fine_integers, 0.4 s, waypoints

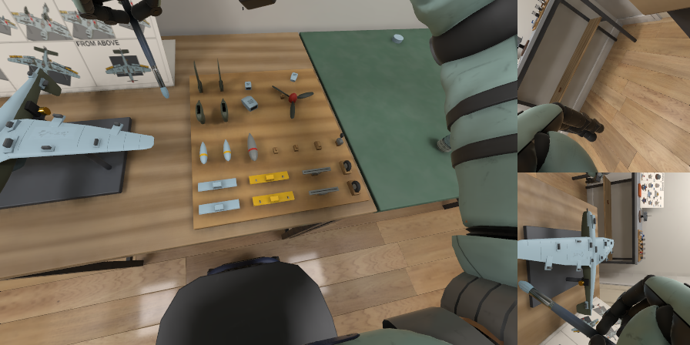R 514 82 1034, 58 18 -79, -29 96 1, 0, tips 15 29 91, 16 45 92, 6 37 56. L 147 556 768, -21 -1 -98, -15 -99 4, 81, tips 13 10 103, 18 -89 104, 3 -90 105. Base. Camera 249 -13 1155, 40 -13 -91, -17 -98 7
51415,8171,103358,-3587,24637,1302,0,1484,2887,9081,1564,4470,9234,575,3725,5559,14691,55598,76820,30883,-2408,-3319,8060,1273,1034,10331,1780,-8905,10425,342,-8954,10525,0,0,0

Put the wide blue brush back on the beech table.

57221,4775,98847,1129,27052,-17,20,1524,3190,8964,1631,4123,9026,574,3728,5575,14706,55604,76818,30882,-2409,-3320,8060,1272,1034,10331,1782,-8905,10425,342,-8954,10524,0,-3,0
